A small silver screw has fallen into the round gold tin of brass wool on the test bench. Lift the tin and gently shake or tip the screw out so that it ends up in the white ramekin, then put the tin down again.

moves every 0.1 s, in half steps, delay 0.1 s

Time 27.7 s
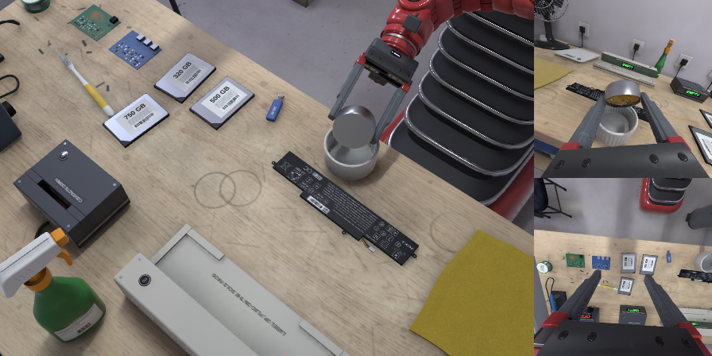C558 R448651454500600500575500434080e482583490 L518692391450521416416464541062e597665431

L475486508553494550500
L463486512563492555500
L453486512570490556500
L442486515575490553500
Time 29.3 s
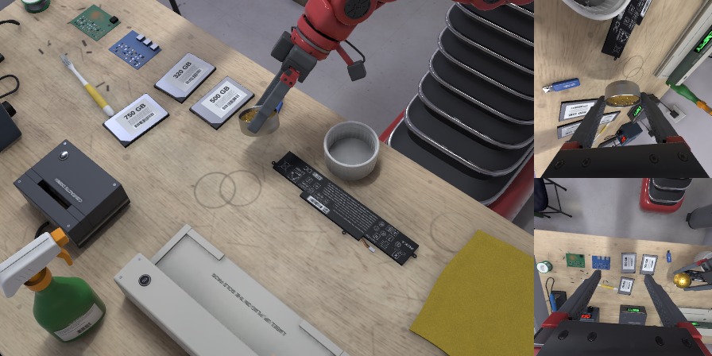C558 R448651454500600500575500434080e482583490 L478695399440574468500460408062e566657434

L477536506565446528500
L486534504554452524500
L491536506544460519500
L495544505528474512500
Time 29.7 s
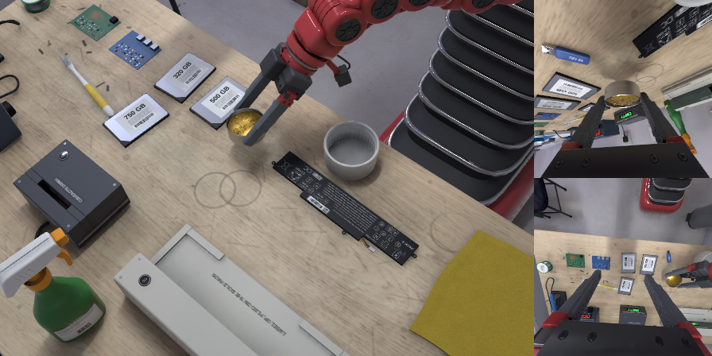C558 R448651454500600500575500434080e482583490 L474700399438574475527490404062e564657434

L497550505
L499546504
L503540506
L503524504
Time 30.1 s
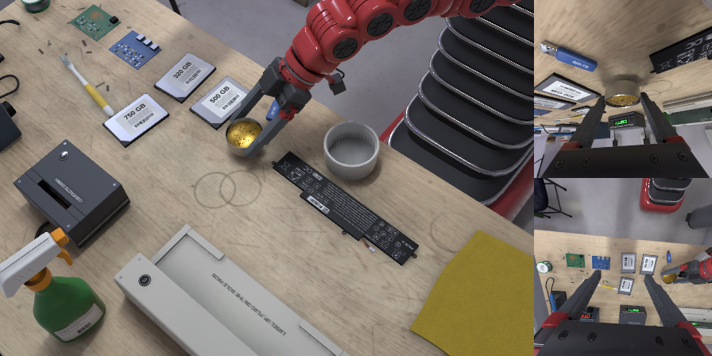C558 R448651454500600500575500434080e482583490 L473708399437574476535499406062e563659434

hold
hold
hold
hold
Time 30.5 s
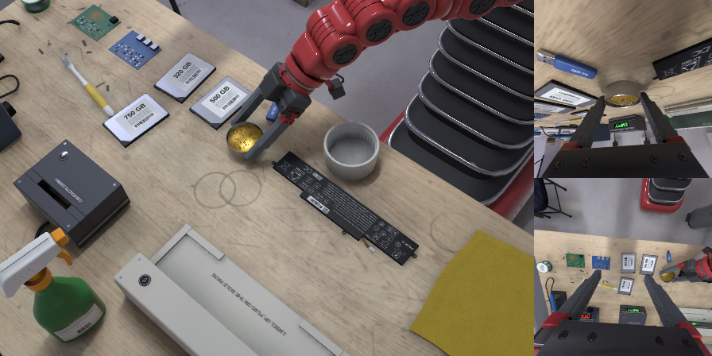C558 R448651454500600500575500434080e482583490 L473711400437574476535499406062e564660434

hold
hold
hold
L503500504
hold
hold
hold
L502500502500500500518
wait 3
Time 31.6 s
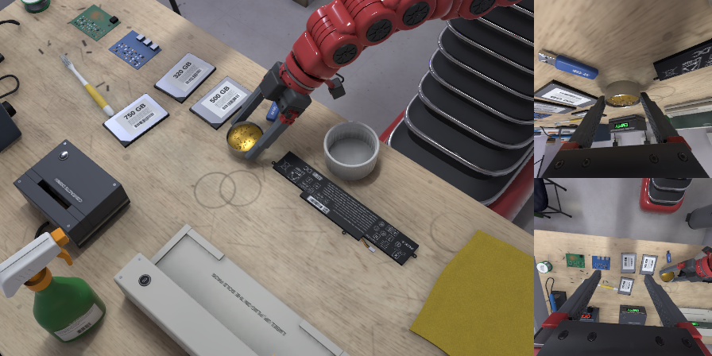C558 R448651454500600500575500434080e482583490 L473711400437574476535500406070e563660434

hold
hold
L506492499
L513472504
L523446506
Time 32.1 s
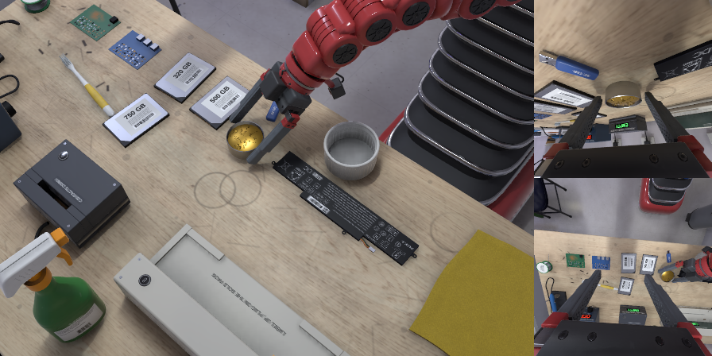C558 R448651454500600500575500434080e482583490 L474711400437574476535499406080e564660434

L534412513
L543388515
L545382515
L539392514
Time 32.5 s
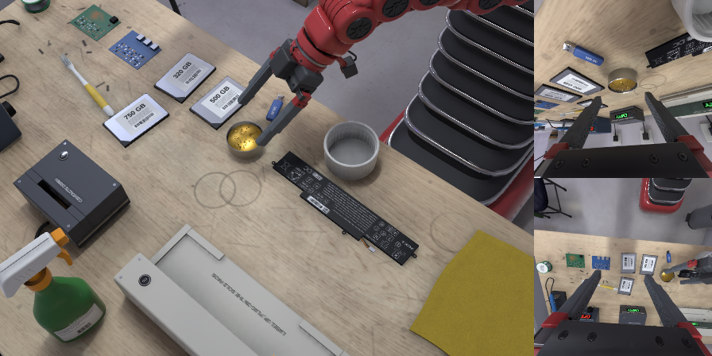C558 R448651454500600500575500434080e482583490 L479698402437574476535499406080e567659436

L528424508
hold
hold
L504494501
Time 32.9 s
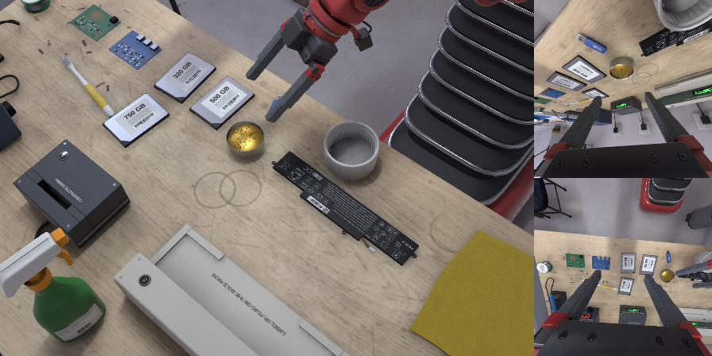C558 R448651454500600500575500434080e482583490 L483686403437574476535499406080e569656436

hold
hold
hold
hold
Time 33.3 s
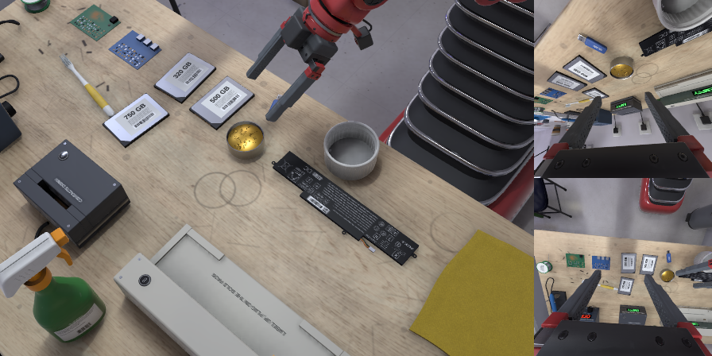C558 R448651454500600500575500434080e482583490 L483686404437574476535499406080e568655436

L502496500
hold
hold
hold
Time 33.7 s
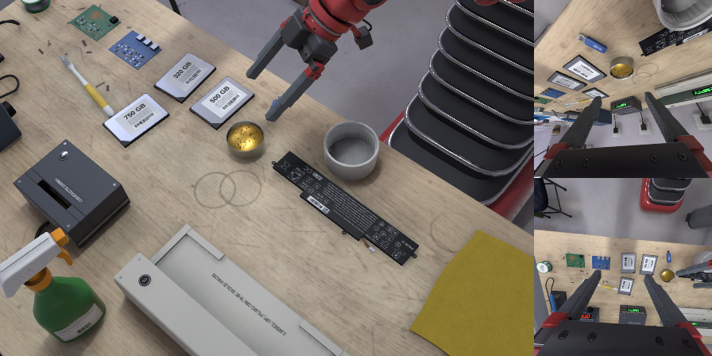C558 R448651454500600500575500434080e482583490 L483686404437574476535499406080e568655436

hold
hold
hold
hold
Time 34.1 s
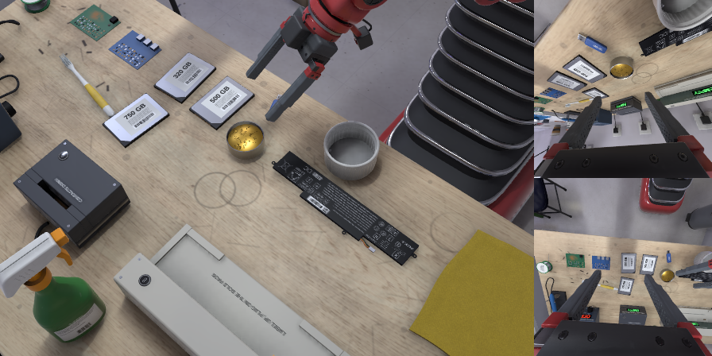C558 R448651454500600500575500434080e482583490 L483686404437574476535499406080e568655436

done
